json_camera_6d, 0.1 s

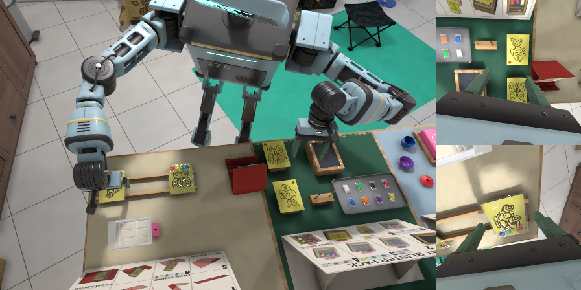R -361 139 975, -12 29 95, -99 8 -14, 106. L 284 29 929, -7 76 65, -100 -8 -1, 74. Base. Camera 969, 6 -52 -85
{"right": {"position": [-0.361, 0.139, 0.975], "rotation": [0.119, 0.953, -0.278, -0.986, 0.081, -0.145], "gripper": 0.106}, "left": {"position": [0.284, 0.029, 0.929], "rotation": [-0.047, 0.649, -0.760, -0.996, -0.084, -0.011], "gripper": 0.074}, "base": [0.000, 0.000, 0.000]}

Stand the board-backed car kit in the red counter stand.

{"right": {"position": [-0.360, 0.148, 0.991], "rotation": [0.119, 0.953, -0.279, -0.986, 0.081, -0.144], "gripper": 0.106}, "left": {"position": [0.284, 0.029, 0.928], "rotation": [-0.047, 0.649, -0.760, -0.996, -0.084, -0.011], "gripper": 0.074}, "base": [0.000, 0.000, 0.000]}
